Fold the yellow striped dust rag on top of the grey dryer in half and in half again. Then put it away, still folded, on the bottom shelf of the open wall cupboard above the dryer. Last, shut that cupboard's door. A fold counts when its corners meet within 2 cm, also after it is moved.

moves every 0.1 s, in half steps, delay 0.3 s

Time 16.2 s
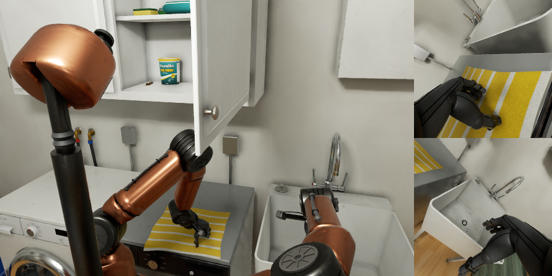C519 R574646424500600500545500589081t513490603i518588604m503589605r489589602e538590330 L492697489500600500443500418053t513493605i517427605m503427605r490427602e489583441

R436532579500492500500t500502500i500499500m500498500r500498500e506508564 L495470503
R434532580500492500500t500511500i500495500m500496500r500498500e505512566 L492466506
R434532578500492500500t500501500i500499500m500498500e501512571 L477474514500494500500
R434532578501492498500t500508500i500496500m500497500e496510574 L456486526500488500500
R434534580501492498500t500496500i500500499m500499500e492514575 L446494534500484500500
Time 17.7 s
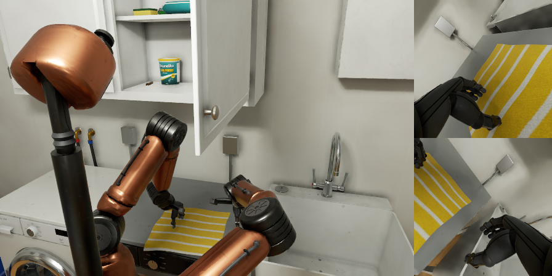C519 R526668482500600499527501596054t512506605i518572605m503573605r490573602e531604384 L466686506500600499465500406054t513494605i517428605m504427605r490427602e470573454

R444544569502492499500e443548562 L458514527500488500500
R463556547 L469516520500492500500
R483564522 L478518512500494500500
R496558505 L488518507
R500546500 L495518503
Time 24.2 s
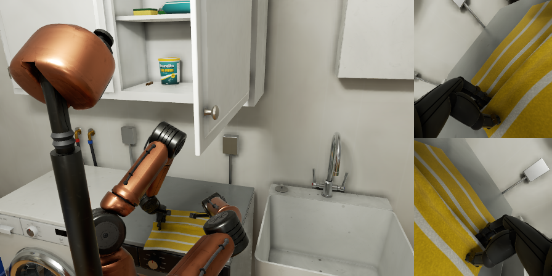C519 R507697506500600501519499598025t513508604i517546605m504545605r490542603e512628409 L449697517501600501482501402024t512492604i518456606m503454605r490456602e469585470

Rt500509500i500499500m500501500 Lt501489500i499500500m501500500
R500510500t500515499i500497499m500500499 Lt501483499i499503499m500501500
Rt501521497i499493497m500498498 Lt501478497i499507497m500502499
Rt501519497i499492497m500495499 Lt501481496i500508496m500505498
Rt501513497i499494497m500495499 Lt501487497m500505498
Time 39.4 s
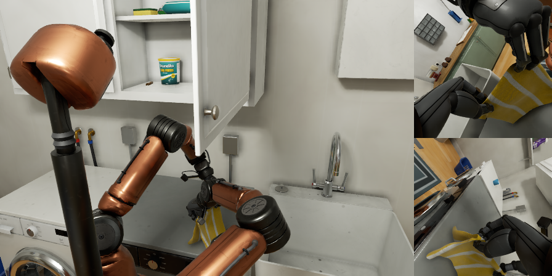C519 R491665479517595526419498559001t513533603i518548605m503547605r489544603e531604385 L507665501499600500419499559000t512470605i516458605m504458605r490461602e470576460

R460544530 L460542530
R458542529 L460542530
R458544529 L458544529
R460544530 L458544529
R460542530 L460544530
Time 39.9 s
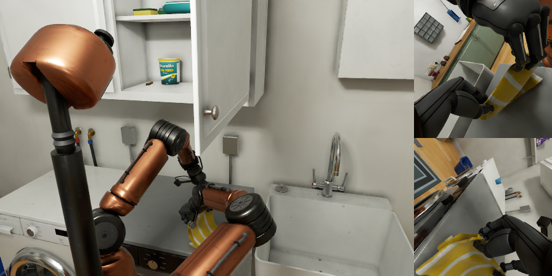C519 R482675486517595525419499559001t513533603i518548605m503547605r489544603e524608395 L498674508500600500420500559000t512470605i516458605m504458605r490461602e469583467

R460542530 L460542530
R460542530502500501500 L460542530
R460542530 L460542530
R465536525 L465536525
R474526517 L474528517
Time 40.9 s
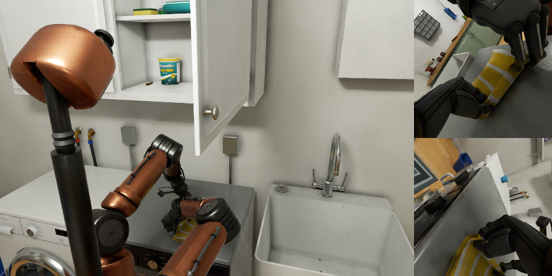C519 R463694499517595526419498559002t513533603i518548605m503548605r489545603e506621411 L479694522500600500419500559000t512470605i517457606m503457605r490460603e464600482

Rr500507499 Lr501493498
Lt500502500i500496500
Ri500501500 Li500499500r500498500
hold
hold
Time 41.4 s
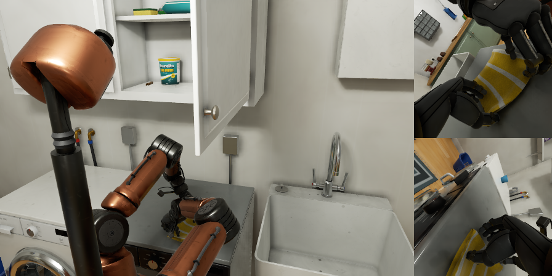C519 R463694499517595526419498559044t513511605i518568605m503568606r490566602e506621411 L479694522500600500419500559044t513490605i518432605m503432605r489433602e464600482

hold
R500490500t500497500i500503500m500503500r500503500 L500492500t500503500i500497500m500496500r500497500
R500476500t500496500i500504500m500505500r500504500 L500478500t500504500i500496500r500496500
R501462498e509478492 L499464498
R503452497t500495500i500505500m500505500r500505500e512472487 L501454498
R519448491t500484499i500515500m500516500r500516500e520466481 L506452495500498500500m500499500
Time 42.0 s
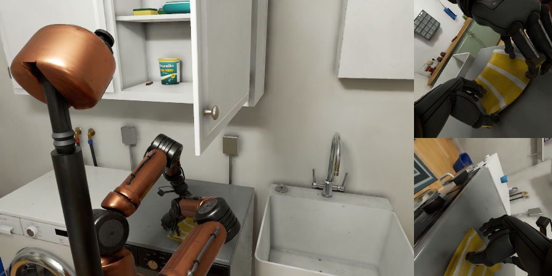C519 R463693500517595526419498559048t513509605i518570605m503570606r489571602e506620411 L479692522500600500419500559049t513491605i518430605m503430605r489429602e464600482

R537452482t500484499m500516500r500513500e533468473 L509458490500494500500
R565468472i500509499e552478459 L513472485500482500500
R586484464i500504499r500505500e565492451 L516486482500470500500
R596492460 L518496481500464500500
R596492458t500499500 L523502478499462498500
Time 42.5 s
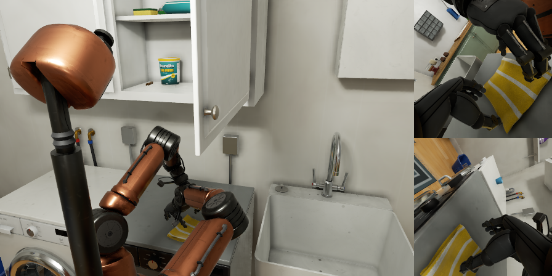C519 R469680497517595526419498559081t513492604i518586605m503587606r489586602e511614407 L480681520500600500417500556054t513494605i518427605m503427605r489427602e463591478

R596488460501502504500 L524504476499462498500
R595482464505502510500 L524504476501464498500
R594472466509504517500 L524504476500464500500
R593462468513506525500 L524504476500464500500
R592458472515506527500 L524504476500464500500e505472468
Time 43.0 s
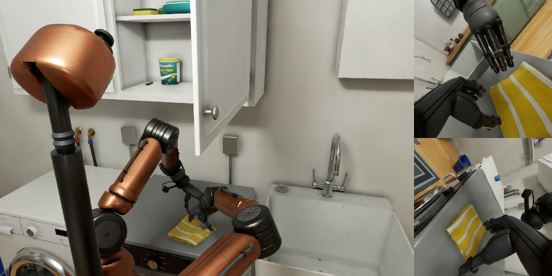C519 R494676486515595527420495560081t513489603i518589604m503589606r489590602e529614392 L486680515501600500403501525054t513494605i518427605m503427605r489427602e463582471

R592458472517504528500 L521508479501466498500e505478470
R592458472517506528500 L515520484500474500500
R588456472515506527500 L510532488498484499500
R576444477515506527500 L506532495
R563430479517506528500 L500526500
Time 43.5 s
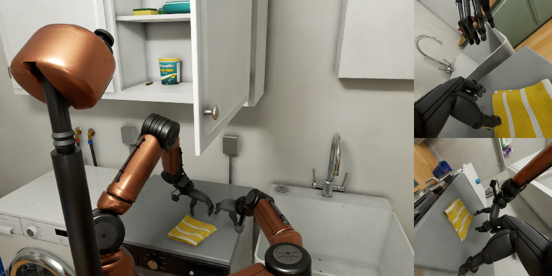C519 R520665478494592540427469561081t513489603i518589604m503589606r489590602e543626373 L492681509501600500400501493054t513494605i518427605m503427605r489427602e464576464

R538416484515506526500e505506483 L500514500
R518406489514504523500e503490489
R507402490512504522500e504478495
R507400492512504522500
R507398492512506522500
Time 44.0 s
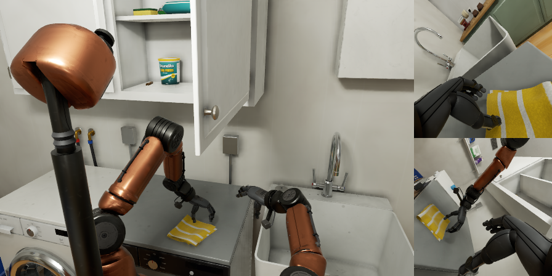C519 R536645473475581553441443558081t513489603i518589604m503589606r489590602e546634364 L493686508501600500401501488054t513494605i518427605m503427605r489427602e467579465

R507402492514506523500
R507402492514504523500
R507404492512504522500
R504422493509504517500
R504444495509502513500
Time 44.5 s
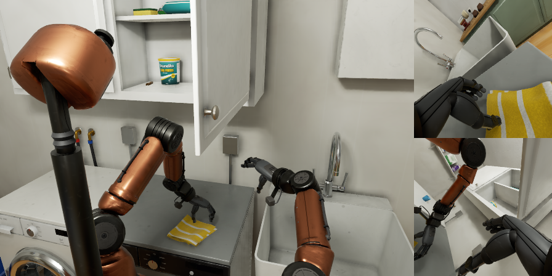C519 R538617471462567564458426553081t513489603i518589604m503589606r489590602e547628361 L493686508501600500401501488054t513494605i518427605m503427605r489427602e467579465

R501472498
R500494500
hold
hold
L489502503500508500500
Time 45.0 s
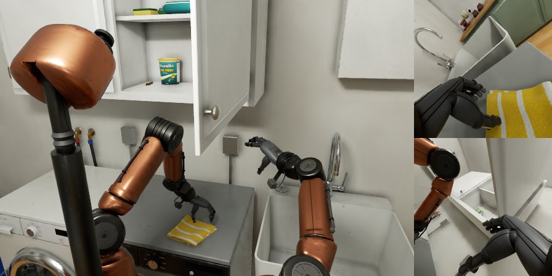C519 R539600470456557569469418548081t513489603i518589604m503589606r489590602e547624362 L493687508501600500401501488054t513494605i518427605m503427605r489427602e467579465

L475502505502516501500
L462504507500524500500
L451502510500530500500
L447502511500534500500
L447502509501534498500
L447504509500534500500
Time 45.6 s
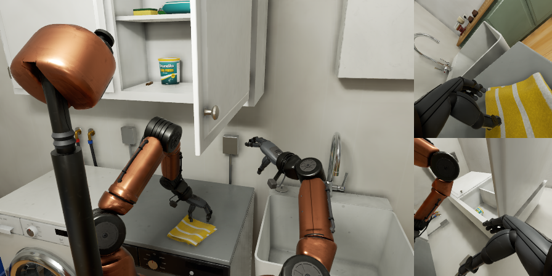C519 R539601470456557569468418548081t513489603i518589604m503589606r489590602e547624362 L488687509501600500400501499054t513494605i518427605m503427605r489427602e465580468

L447504509500534500500
L447504509500534500500
L449504510500534500500
L458502508500528500500
L469502505500520500500
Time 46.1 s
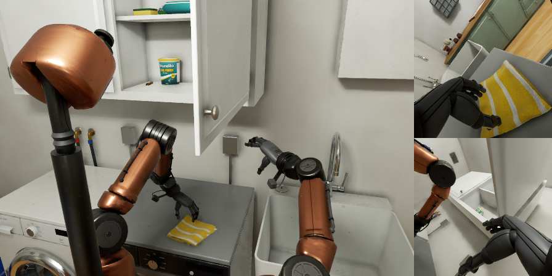C519 R539601470456557569468418548081t513489603i518589604m503589606r489590602e547624362 L474687511502600499405502531054t513494605i518427605m503427605r489427602e460585475

L485502502
L496502501
hold
hold
L500508500
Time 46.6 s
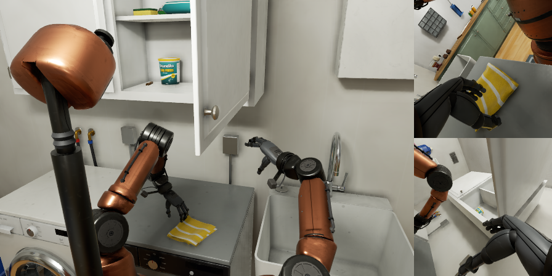C519 R539601470456558569468418548081t513489603i518589604m503589606r489590602e547624362 L464687513502600499414502551054t513494605i518427605m503427605r489427602e457588479

L502518501
L502528501
L502536501
L500538500
L501536498
L501528498
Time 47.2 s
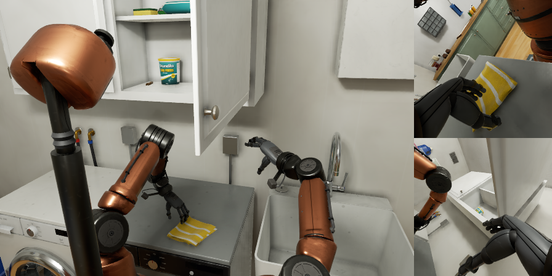C519 R539601470456557569468418548081t513489603i518589604m503589606r489590602e547624362 L465690513502600499414502551054t513494605i518427605m503427605r489427602e458591480

L500518500
L498512499
L498510499
hold
hold
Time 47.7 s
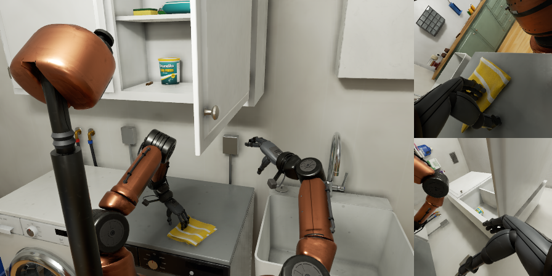C519 R539601470456557569468418548081t513489603i518589604m503589606r489590602e547624362 L465697513502600499414503550053t513494605i518428605m503428605r489427602e459596483

hold
L500508500
L500508500500500500500
Lt500496500i500505500m500505501r500505500
Lm500505500
Li500505500m500505500r500505500
L498508501499500502500t500496500i500505500m500505500r500505500
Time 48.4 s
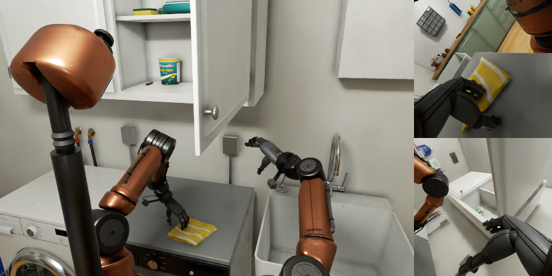C519 R539601470456557569468418548081t513489603i518589604m503589606r489590602e547624362 L465697513503600499414503551054t512494605i518427605m503427605r489427602e458596483

Li500505500m500505500r500505500
Lt500496500i500505500m500505500r500505500
Lt500496500i500505500m500505500r500505500
Lt500495500i500505500m500505500r500505500
Li500505500m500505500r500505500
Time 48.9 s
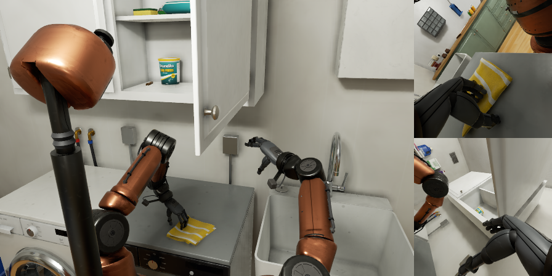C519 R539601470456557569468418548081t513489603i518589604m503589606r489590602e547624362 L465697513503600499414503551045t513491605i518433605m503433605r489435602e458596483

Lt500495500i500505500m500504500r500505500
Lt500495500i500505500m500504500r500505500
Lt500495500i500505500m500504500r500505500
Lt500494500i500499500m500504501r500505500
Lt500494500m500504501r500505500
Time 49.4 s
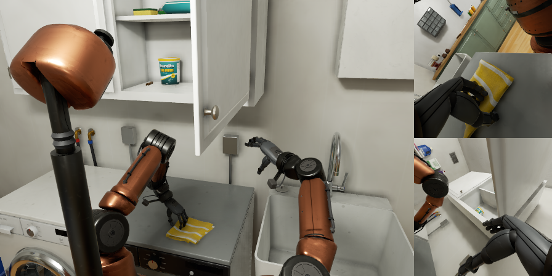C519 R539601470456557569468418548081t513489603i518589604m503589606r489590602e547624362 L465697513503600498414503551034t512486605i518438605m503440605r489443602e458596483

Lt500494500m500505500r500505500
Lt500494500m500506500r500506500
L498508499t500494500m500500499r500506500
Lt500494500m500499500r500506500
Lt500494499r500506500
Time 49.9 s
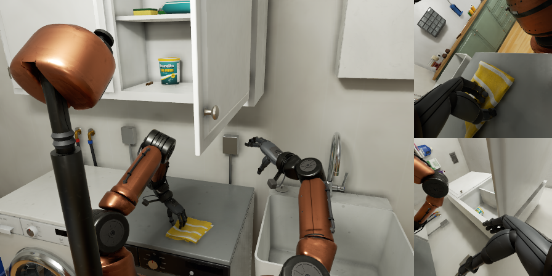C519 R539601470456557569468418548081t513489603i518589604m503589606r489590602e547624362 L465697513503600498414504551023t513478605i517441605m503445605r489450602e458596483

Lt500493499r500506500
Lt500493499
hold
Lt500496500
Lt500496500
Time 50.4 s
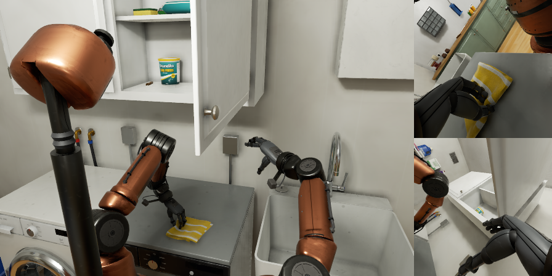C519 R539601470456557569468418548081t513489603i518589604m503589606r489590602e547624362 L465697513503600499414503551015t513471605i517440605m503445605r489460603e458596483

Lt500496500
Lt499495500
Lt499494499
Li501500500r500495500
L500510500t501493497i500503500m500502500r501486499
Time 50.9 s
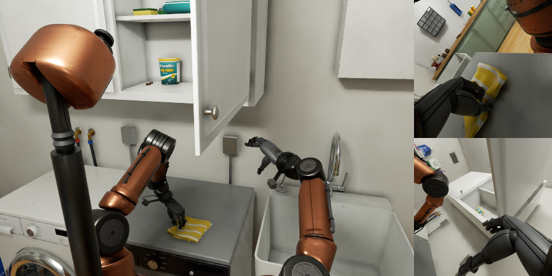C519 R539601470456557569468418548081t513489603i518589604m503589606r489590602e547624362 L465697513503600499414503551010t513466605i517440605m503445605r489461603e458596483

Lt501489495i500506499m500503499
L498508499t502487494i500507499m500504499
Lr500497500
hold
Lt501492497
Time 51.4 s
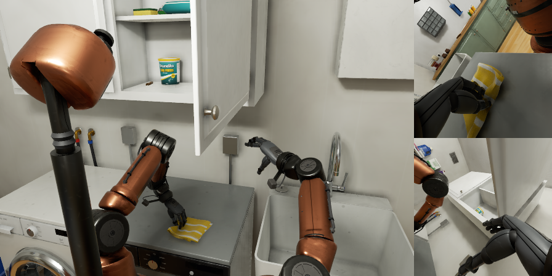C519 R539601470456557569468418548081t513489603i518589604m503589606r489590602e547624362 L465697513503600499414503551003t513459603i517441605m503446605r490451602e458596483

hold
hold
Li500506499
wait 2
L502492499500500500500r500501500
L506478495498500499500
L511460493497500497500m500504499
L514446490497500495500t501492496
L519440487497500495500
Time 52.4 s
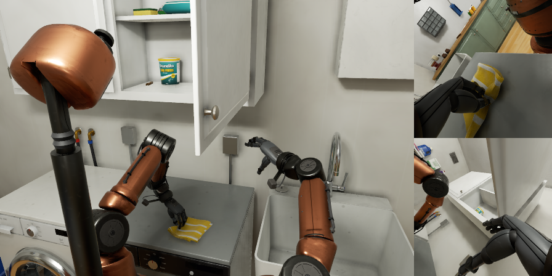C519 R539601470456557569468418548081t513489603i518589604m503589606r489590602e547624362 L465696513503600498414503551000t513456602i518443605m503446605r490448602e458595483

L523440486497502495500
L534442479494500492500
L544442472493500489500
L554446468493500488500
L559450466491500487500
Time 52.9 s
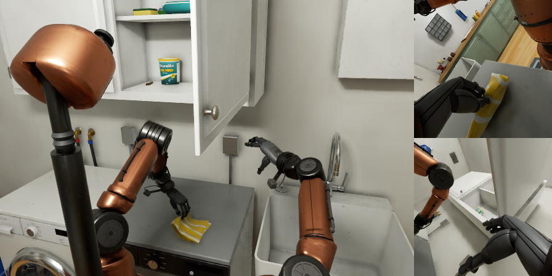C519 R539601470456557569468418548081t513489603i518589604m503589606r489590602e547624362 L470682510507600496414508551000t514455602i518443605m503447605r490449602e457585477

L561452464491500487500
L559454466491500487500
L547462470493500488500
L534474479496500493500
L518488489
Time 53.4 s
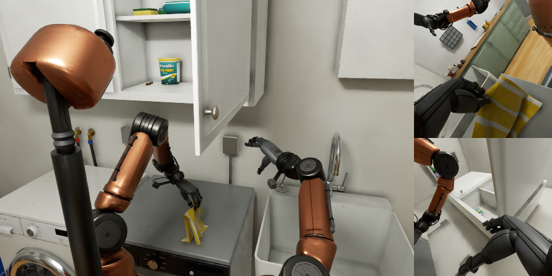C519 R539601470456557569468418548081t513489603i518589604m503589606r489590602e547624362 L485667501518598489416521550000t514455602i518443605m503447605r490449602e455575469

L506498495499500498500
hold
hold
hold
hold
